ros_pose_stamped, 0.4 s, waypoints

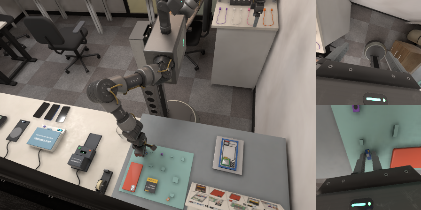R 22 -616 22, 0 1 -100, 13 -99 -1, 20. L 560 303 302, 0 0 -100, 0 -100 0, 110. Base. Camera 364 -984 1128, -26 52 -81, 96 25 -14
right_pose: {position: {x: 0.0215, y: -0.6158, z: 0.0225}, orientation: {x: -0.998, y: -0.065, z: 0.001, w: 0.003}}
right_gripper: {position: 0.0203}
left_pose: {position: {x: 0.5598, y: 0.3030, z: 0.3017}, orientation: {x: 1.000, y: 0.000, z: 0.000, w: 0.000}}
left_gripper: {position: 0.1100}
base: {forward: 0.0000, left: 0.0000, turn_left: 0.000}

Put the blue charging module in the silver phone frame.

right_pose: {position: {x: 0.0217, y: -0.6158, z: 0.0195}, orientation: {x: -0.998, y: -0.065, z: 0.001, w: 0.002}}
right_gripper: {position: 0.0093}
left_pose: {position: {x: 0.5600, y: 0.3032, z: 0.3015}, orientation: {x: 1.000, y: 0.000, z: 0.001, w: 0.000}}
base: {forward: 0.0002, left: 0.0002, turn_left: 0.001}
